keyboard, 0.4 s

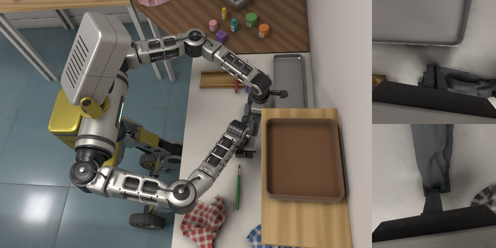R 4 1208 484, 4 100 1, 99 -4 -11, 0. L 89 1208 658, 1 100 0, -28 1 -96, 4. Base. Camera 1222, -15 88 46, 98 17 0

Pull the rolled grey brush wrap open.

R> z2 L> a8 r19 s3 l2 x4
